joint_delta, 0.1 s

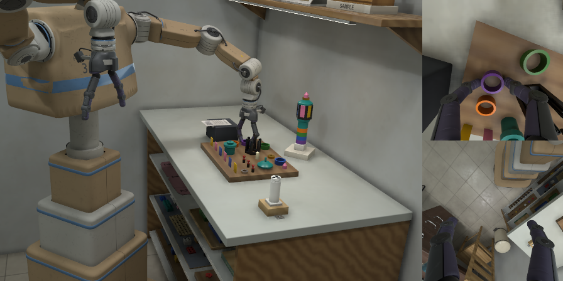R joints 135 40 -105 123 -84 35 81, 313 -264 354, 0 0 -100, 0 100 0, 126, tips 0 -74 146, 0 74 147. L joints 80 54 -115 56 -58 13 -107, 388 547 37, 0 0 -100, 91 -40 0, 40, tips 0 28 146, 0 -28 147. Torso joints 535. Base. Camera 1084 -1205 701, -42 85 -34, 89 46 5

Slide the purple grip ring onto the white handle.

L500500500500500500500484t500496499i500504499 B500500500
